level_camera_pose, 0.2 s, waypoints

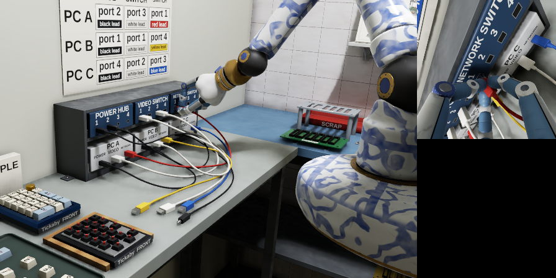R -56 263 1149, -69 60 42, 50 80 -33, 6, tips 0 -9 142, 11 4 145, -13 4 145. Base. Camera 383, 2 29 96, 100 -6 0
R486566537431560542550580467006t500500500i500500500m500500500 B500500500

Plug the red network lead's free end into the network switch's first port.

R484566538431560542550580467009t500502499i472495482m527494482
